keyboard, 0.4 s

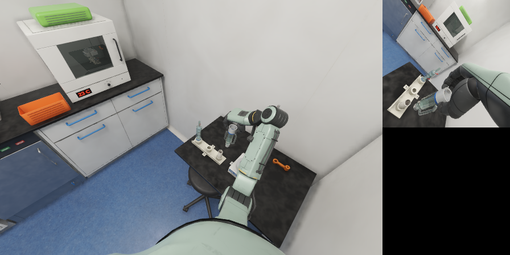R 217 583 552, 7 95 29, -70 -16 69, 34, tips 20 28 149, 30 81 150, 8 82 150, -14 51 68. Base. Camera 883, 0 72 69, 100 0 0

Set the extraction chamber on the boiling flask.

> d67 r28 s59 k1 e9 x15
